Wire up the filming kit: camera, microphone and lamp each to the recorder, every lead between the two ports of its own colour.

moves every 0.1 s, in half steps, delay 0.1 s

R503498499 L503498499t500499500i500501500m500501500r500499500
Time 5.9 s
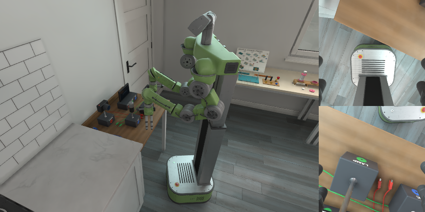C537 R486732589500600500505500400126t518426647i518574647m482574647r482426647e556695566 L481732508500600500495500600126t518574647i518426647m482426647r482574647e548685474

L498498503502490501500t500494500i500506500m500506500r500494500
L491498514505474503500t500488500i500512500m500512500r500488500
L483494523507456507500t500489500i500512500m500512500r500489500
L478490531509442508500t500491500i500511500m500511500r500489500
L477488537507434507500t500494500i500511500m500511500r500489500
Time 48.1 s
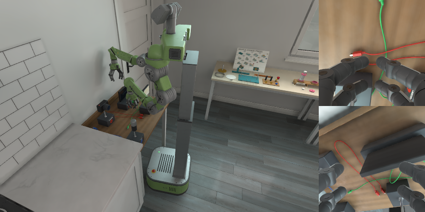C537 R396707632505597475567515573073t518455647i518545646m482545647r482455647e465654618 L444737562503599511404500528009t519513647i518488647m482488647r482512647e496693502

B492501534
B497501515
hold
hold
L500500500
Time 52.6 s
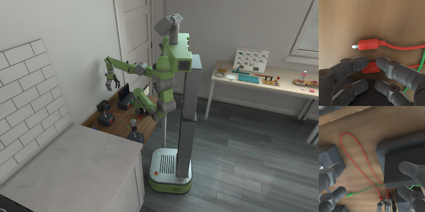C537 R391722616507597476559515579073t518455647i518545646m482545646r482455647e461669610 L457770581503599512403500523009t519513647i518488647m482487647r482512647e498714509

L502514497
L500506493
L497502486
L495500478
L495500471
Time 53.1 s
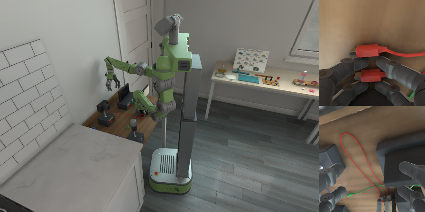C537 R392722616507597476559515579073t518455647i518545646m482545647r482455647e461669610 L457774580502599512403500523009t519513647i518488647m482487647r482512647e499715508

L492500467
L490500463
L490500460
L490500463
L492500467
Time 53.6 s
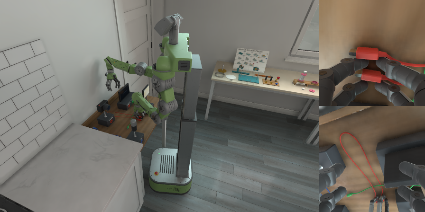C537 R392722616507597476559515579073t518455647i518545646m482545646r482455647e461669610 L455774571502599513403500523009t519513647i518488646m482487647r482512647e501715503

L493500470
L495500478
L499498487
L500488496t499500500
L502476501
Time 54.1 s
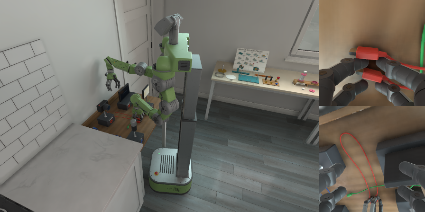C537 R392722616507597476559515579073t518455647i518545646m482545646r482455647e461669610 L453774564503599512403500523009t519513647i518488646m482487647r482512647e503715499

L502466504t500500499
L503462502t501500500
L503476499
hold
hold
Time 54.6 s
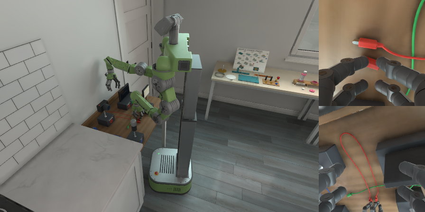C537 R391722616507597476559515579073t518455647i518545646m482545646r482455647e461669610 L453767565502599513403499523009t519513647i518488646m482487647r482512647e503714500

hold
L499490497499514502500t500505500i500494500m500495500r500506500
L496480495496530502500t500511500i500489500m500489500r500511500
L495476492495544504500t500513500i500487500m500487500r500513500
L495476492497556505500
L495482490498560506500
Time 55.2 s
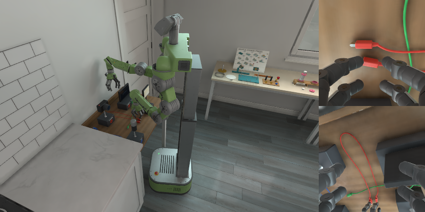C537 R391722616507597476559515579073t518455647i518545646m482545647r482455647e461669610 L452764564503599510409499542028t519523647i518479646m482479647r482521647e502712501

L495488490498560506500
L495492490498560506500
L495492490501560506500
L495496490501560506500
L495498490501560506500
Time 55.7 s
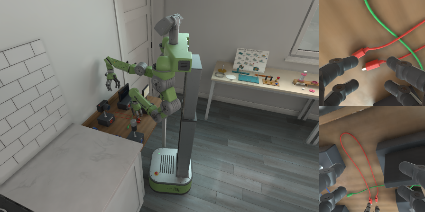C537 R391722616507597476559515579073t518455647i518545646m482545646r482455647e461669610 L450760562502600507446495584037t519527647i518474647m482474647r482526647e501710502

L494498491504560505500
L495498490504560505500
L493498489504560505500
L495498490504558505500
L496498491505548503500
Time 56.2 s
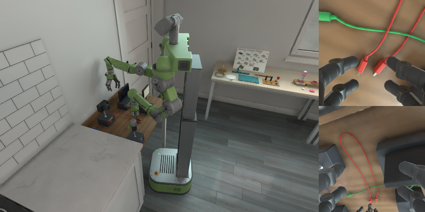C537 R391722616507597476559515579073t518455647i518545646m482545646r482455647e461669610 L448760559502600509495492599037t519527647i518474647m482474647r482526647e502708501

L497498493503534502500
L499498497502518501500
hold
hold
L501498498
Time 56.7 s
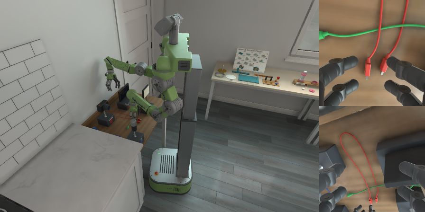C537 R391722616507597476559515579073t518455647i518545646m482545647r482455647e461669610 L447760558504599511527489596037t519527647i518474647m482474647r482526647e502707500

L500500496500502500500t500497500i500503500m500503500r500497500
L497510489508508498500t500495500i500505500m500505500r500494500
L496522481517514496500t500495500m500505500
L492532471521514492500t500495500i500505500m500505500r500494500
L489538465525510490500t500495500i500505500m500505500
L490536470519504493500t500492497i500511496m500512496r500488496
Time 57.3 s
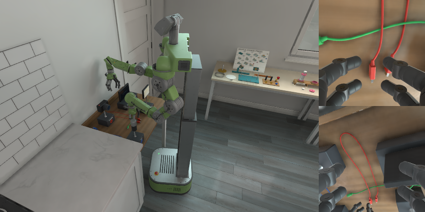C537 R392722616507597476559515579073t518455647i518545646m482545646r482455647e461669610 L446764555508598520534478591026t519521647i518479646m482479647r482521647e504709498

L493530481508500498500t500498500i500502500m500502500r500498500
L497524489
L502518494502500501500
L502510501
L504504505r500501500
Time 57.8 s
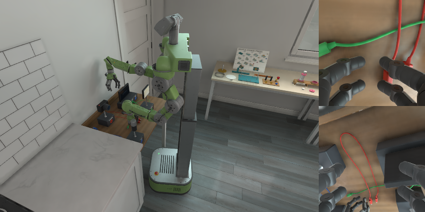C537 R391722616507597476559515579073t518455647i518545646m482545647r482455647e461669610 L444772550512595529535469588018t519517647i518483646m482483647r482516647e506711496

L505498510
L508496514
L508496517
L509496515
L509500515
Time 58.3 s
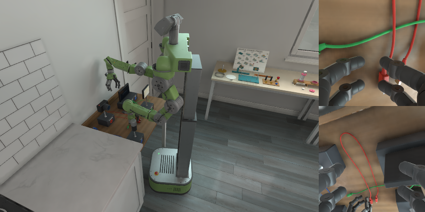C537 R391722616507597476559515579073t518455647i518545646m482545646r482455647e461669610 L445772553511595529535469588019t519517647i518483646m482483647r482517646e505711497

L509504515r500501500
L508504517
L508502517
L508502514
L508500514500500500500
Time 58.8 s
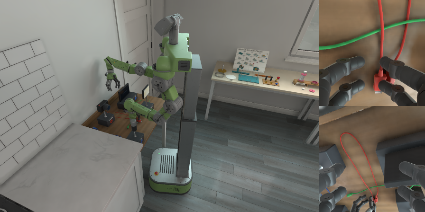C537 R391722616507597476559515579073t518455647i518545646m482545647r482455647e461669610 L447773558512595529535469588019t519517647i518483646m482483647r482518646e505711497

L508502514494500501500
L508504514488500504500
L507506511478500509500
L505506508471500512500
L504508505468500513500
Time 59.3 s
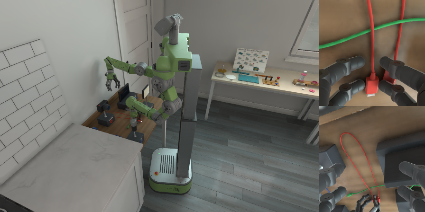C537 R391722616507597476559515579073t518455647i518545646m482545647r482455647e461669610 L449774562508598520536479591019t519517647i518483646m482483647r482517646e502711499

L503510502472500511500r500502501
L504510500483500508500
L504508498493500503500r500503502
hold
Lr500503502
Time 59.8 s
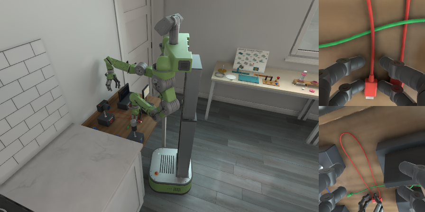C537 R392722616507597476559515579073t518455647i518545646m482545646r482455647e461669610 L449775562500600500537500593018t519517647i518483646m482482646r482516646e499710504

Lt499501500r500503501
hold
hold
Lt500496500i500504500m500504500r500497500
Lr500496500
Lt500495500i500504500m500505500r500495500
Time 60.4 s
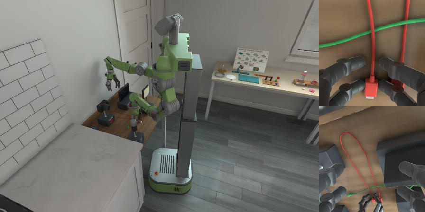C537 R392722616507597476559515579073t518455647i518545646m482545646r482455647e461669610 L449775562500600500537500593016t518516647i518484646m482483646r482516647e499710504

Lt500495500i500504500m500499500r500499500
Lt500495500i500504500m500499500r500501500
Lt500495500i500504500m500499500
Lt500495500i500504500
Lt500495500i500504500
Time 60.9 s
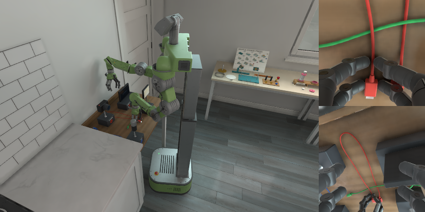C537 R392722616507597476559515579073t518455647i518545646m482545646r482455647e461669610 L449775563500600500537500593003t518509647i518490646m482483646r482516646e499710504

Lt500495500i500504500
Lt500495500i500505500
Lt500495500i500505500
Lt500495500i500506500
Lt500495499i500507499
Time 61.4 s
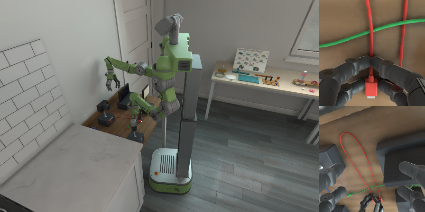C537 R392722616507597476559515579073t518455647i518545646m482545646r482455647e461669610 L449775563500600501537500593000t518505648i518492648m482483647r482516647e499710504

Lt500494497i500507497m500505499r500495499
Lt500484492i500521489m500519493r500481493
Lt500476485i500532479m500531484r500470484
Lt500473483i500537475m500534481r500466481
Lr500467481
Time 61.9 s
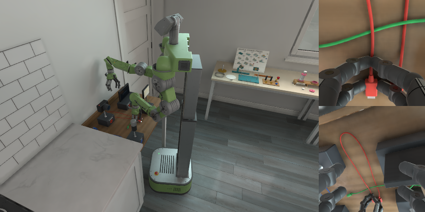C537 R392722616507597476559515579073t518455647i518545646m482545646r482455647e461669610 L449775562500600500537500593000t518504647i518494647m482486646r482513646e500710504

L502506497
L502498497
L502488497
L502476497i500536475
L501468498
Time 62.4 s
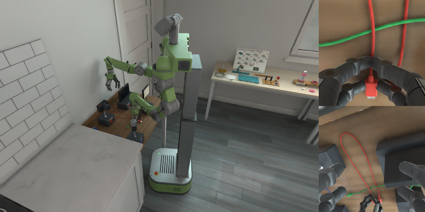C537 R391722616507597476559515579073t518455647i518545646m482545647r482455647e461669610 L449773562500600500537500593000t518503647i518494647m482486646r482513646e499710504

L503468499
L504472498
hold
hold
L500500500
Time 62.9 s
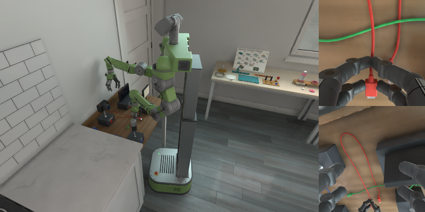C537 R392722616507597476559515579073t518455647i518545646m482545646r482455647e461669610 L449767562500600500537500593000t518503647i518494647m482486646r482513646e500708504

hold
hold
R496496488503504499500 L498494496500486500500
R487496475507508497500 L491488492500470500500t501470479i500541468m500539475r500462475
R476502456512516496500 L485486490501456498500t501469478i500543467m500540474r500461474
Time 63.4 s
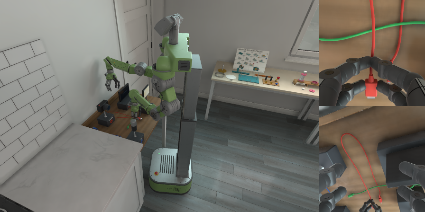C537 R390722615507597477561514578073t518455647i518545646m482545646r482455647e461669609 L448766562501600500530500595000t518503647i518494647m482486646r482513646e499708504

R466516438517526496500 L481486488503448499500
R459544427518530497500 L480486487503444499500t500469478
R459572422516530501500 L480488487501442498500
R466590422515528510500 L480488487501442498500
R475596427513524517500 L481490488501444498500
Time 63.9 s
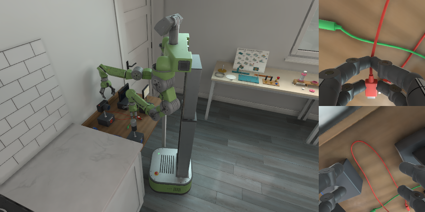C537 R380734598506599490578502562073t518455647i518545646m482545646r482455647e454675600 L442763559502600502479498598000t518503647i518494647m482486646r482513646e498708505

R470596439504506519500 L483492489503444499500
R461590449498486518500 L482494491503444499500
R460578463494476513500 L480496490503442499500
R468564475492476509500 L479498489502444501500
R482544487494484506500 L480498490502444501500
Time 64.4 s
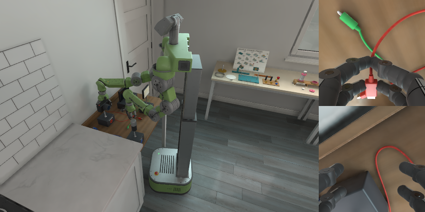C537 R370758584494599491574510566073t518455647i518545646m482545646r482455647e452685592 L437762556500600506432496573000t518503647i518494647m482486646r482513646e496710505

R499528494498492503500 L483498489502444501500
R504510498 L483496489502444501500
R506502499499498502500 L481496488503442502500
L481498488503442502500
L479498489502444501500
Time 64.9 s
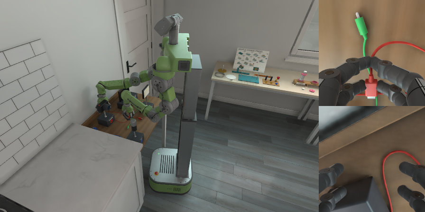C537 R369763582493599489570513570073t518455647i518545646m482545646r482455647e449685592 L431761553496600507404494527000t518503647i518494647m482486646r482513646e495711504

L479500489502444501500
R502498501 L480500490502444501500
L480500490503444502500
L479500489503442502500
L480502490502442501500
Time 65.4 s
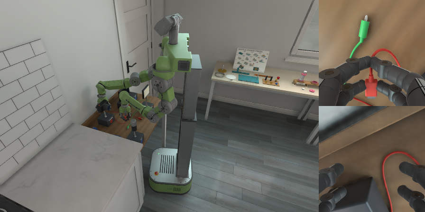C537 R369763582493599489570513570073t518455647i518545646m482545646r482455647e449685592 L425761550492599506404493474000t518503647i518494647m482486646r482513646e494713505

L478500491501444503500
L476504490501444503500
L471510489504444500500
L468518487508444498500
L465524485509446496500
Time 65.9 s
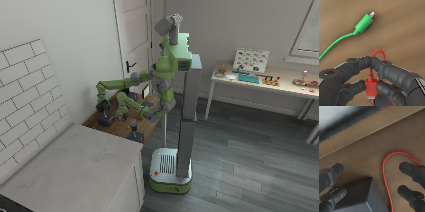C537 R369763582493599489570513570073t518455647i518545646m482545646r482455647e449685592 L417763547489599503431494428000t518503647i518494647m482486646r482513646e490714506

L464526487512454496500
L464526489512464496500
L472516496508478498500
L483506501504490500500
L492500502
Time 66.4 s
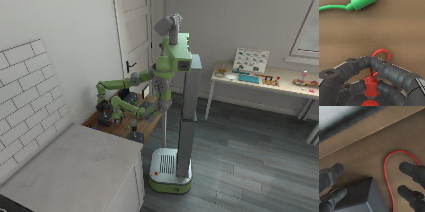C537 R369763582493599489570513570073t518455647i518545646m482545646r482455647e449685592 L408770545491599508458504409000t518503647i518494647m482486646r482513646e484714507

hold
hold
hold
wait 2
R502500501
hold
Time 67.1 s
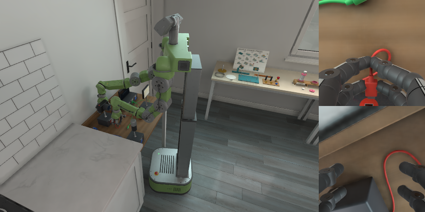C537 R369763582493599489570513570073t518455647i518545646m482545646r482455647e449685592 L407770545490599509459504409000t518503647i518494647m482486646r482513646e483714507

hold
hold
R511502502502502501500 L498498503497502501500
R517506503 L492498509494502501500
R518508502500502500500 L491496511492502502500
R516506501500504500500 L491496511
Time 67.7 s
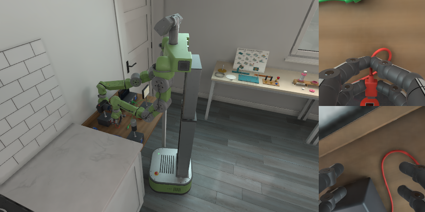C537 R370764583492599490571513570073t518455647i518545646m482545646r482455647e451687592 L406770546490599507458502409000t518503647i518494647m482486646r482513646e482713508

R514506500 L493498507497500501500
R513504499 L492498505
R508500498 L493498503
R508502498 L493498503
L493498503
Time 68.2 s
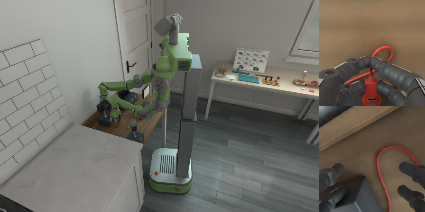C537 R373766583492599490572513568073t518455647i518545646m482545646r482455647e454690592 L404769548490599504458499409000t518503647i518494647m482486646r482513646e479712510

L494496501
R506502499 L496496502
R507504497 L496496502
R509506496r500502500 L493496503
R510508495 L492494505
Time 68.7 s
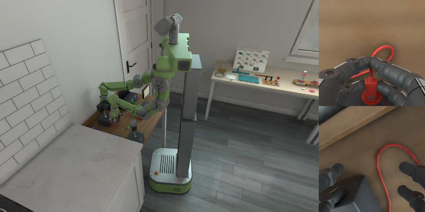C537 R373766583492599490572513568073t518455647i518545646m482545646r482454647e455690592 L402769549490599504458499409000t518503647i518494647m482486646r482513646e477711511

R512510496r500503500 L492494505
R513510494r500504500 L491496504r500460474
L492496505
Rr500506501
Rr500507501
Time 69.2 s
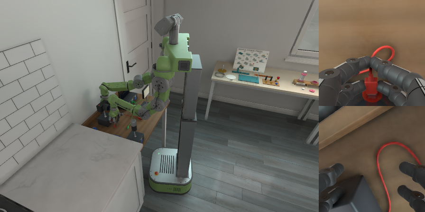C537 R374767583491599489573514567073t518455647i518545646m482545646r482451646e456691592 L401769549490599504458499409000t518503647i518494647m482486646r482513646e476711512

Rr500508501
hold
R511510493r500509501 L495496504501504503500
R517514492r500509501 L492496502501508503500
R520516491r500509501 L489496503500510500500
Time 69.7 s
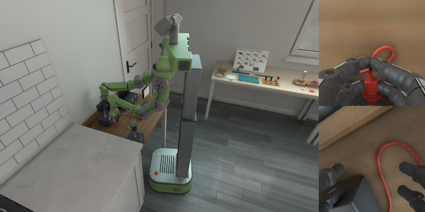C537 R374767583491599489573514567073t518455647i518545646m482545646r482452646e456691592 L401769549490599504458499409000t518503647i518494647m482486646r482513646e476711512

Rr500510501 L488494504500508500500
Rr500511501
R517516492 L491496506501504503500
Rr500512501 L491496506
hold
